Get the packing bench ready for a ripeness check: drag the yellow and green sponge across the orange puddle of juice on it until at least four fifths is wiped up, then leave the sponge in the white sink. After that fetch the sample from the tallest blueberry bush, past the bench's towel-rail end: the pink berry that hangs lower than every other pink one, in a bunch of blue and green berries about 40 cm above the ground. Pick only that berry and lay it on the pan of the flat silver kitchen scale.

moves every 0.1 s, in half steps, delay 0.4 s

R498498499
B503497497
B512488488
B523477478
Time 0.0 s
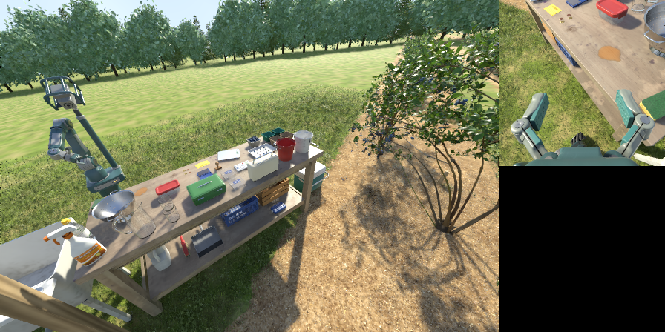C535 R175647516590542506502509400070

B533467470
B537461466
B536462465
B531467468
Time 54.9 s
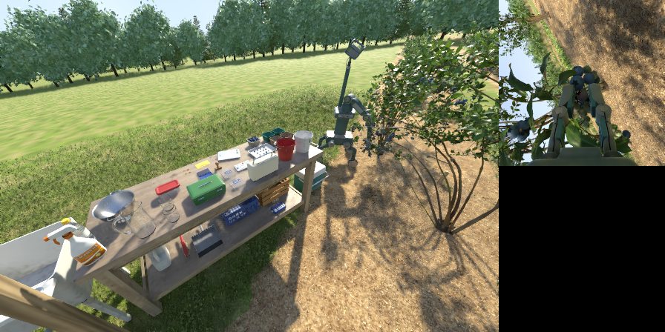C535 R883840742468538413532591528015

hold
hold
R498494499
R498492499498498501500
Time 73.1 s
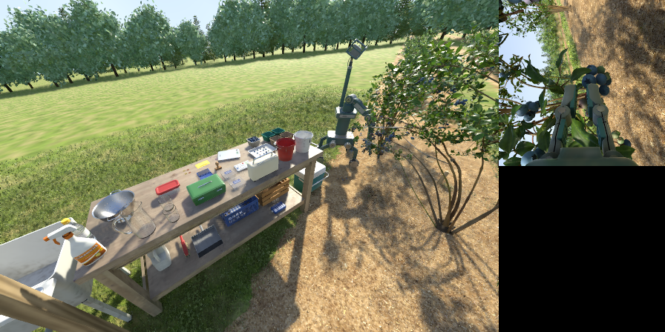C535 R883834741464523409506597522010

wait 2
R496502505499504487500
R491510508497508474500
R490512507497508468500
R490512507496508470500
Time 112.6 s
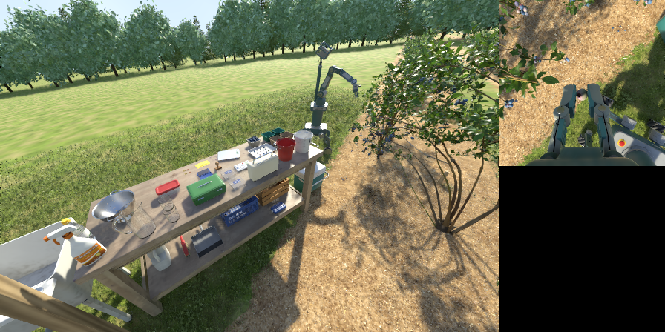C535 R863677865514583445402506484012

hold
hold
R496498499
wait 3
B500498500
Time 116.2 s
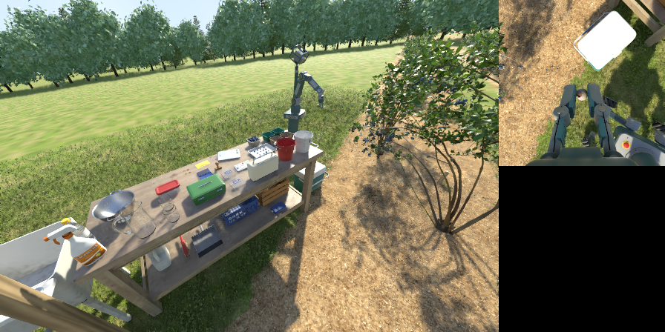C535 R706676778499582443401508513012

B468456485
R501496502 B471460486
B474463487
B476466488
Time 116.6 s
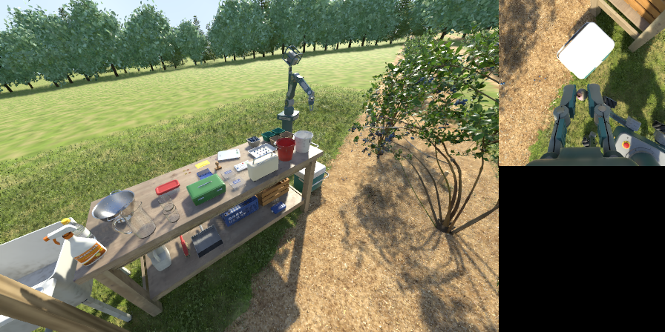C535 R671676766496582443402508518012

B479470489
B482474491
B485479492
B488483494
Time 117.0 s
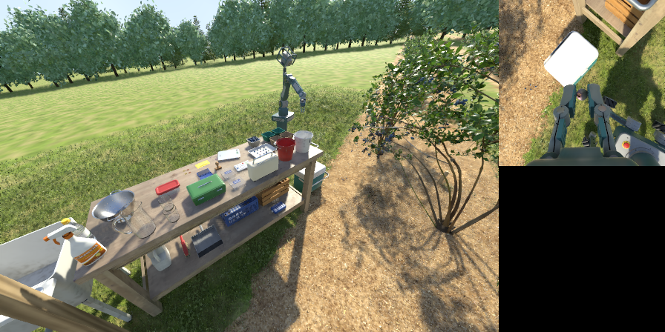C535 R643676758493582443403508523012

B491487496
B494492497
B497496498
B499497499
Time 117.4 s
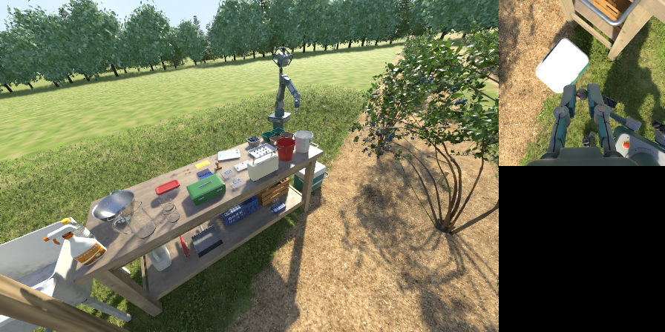C535 R625676754492582443404508525012

B500494499
B500487498
B499480497
B499474495
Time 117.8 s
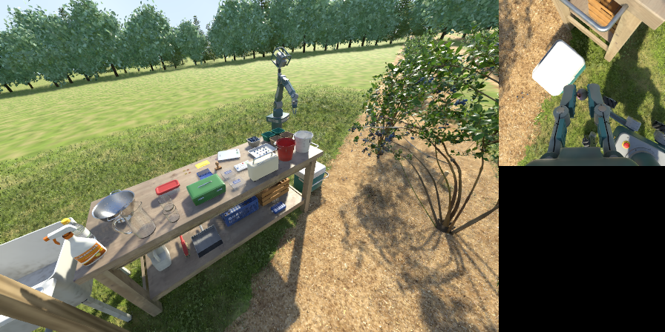C535 R619676752491582443404508526012

B498469494
B498464493
B498460492
B497456491
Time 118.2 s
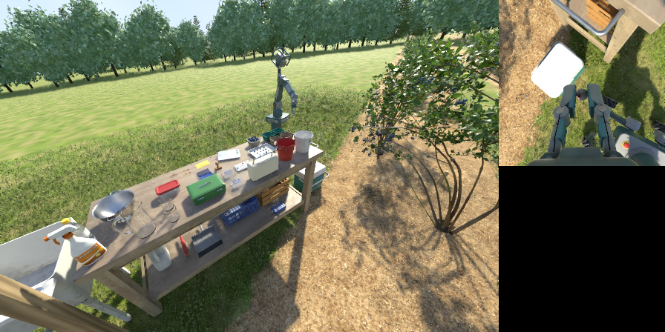C535 R616676750491582443404508527012

B497451491
B497447490
B497443489
B496439488
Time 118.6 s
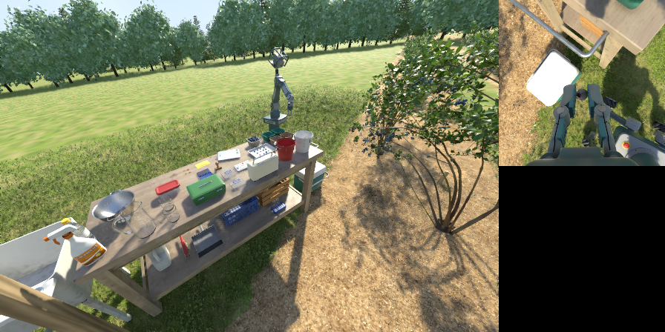C535 R601676738489582443405508529012

B496436487
B496434487
B496431487
B495430486
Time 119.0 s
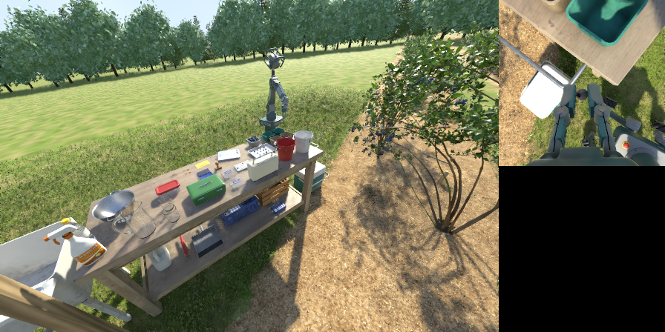C535 R580676722488582444406508532012

B495428486
B496428486
B496427486
B495428486
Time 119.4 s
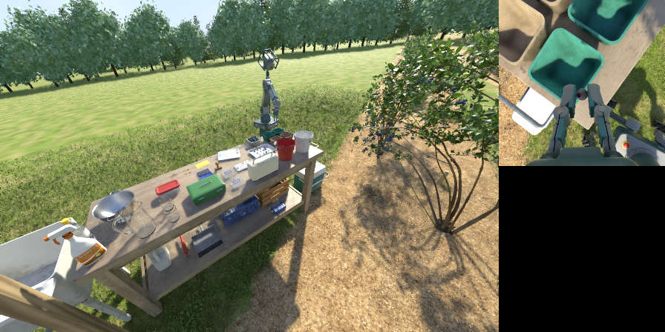C535 R552676702485582444407508536012

B495428486
B496429486
B496431486
B496433487
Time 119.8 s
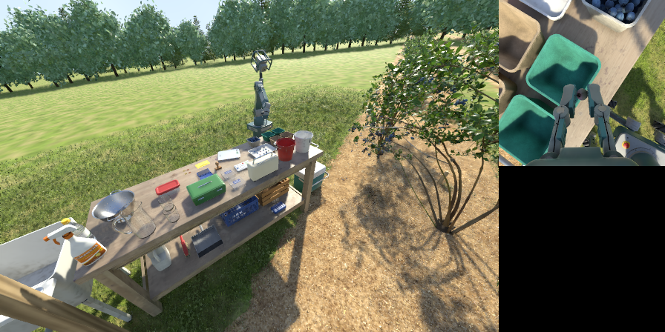C535 R520676682483582445409508540012

B496435488
B496438488
B496442488
B497446489
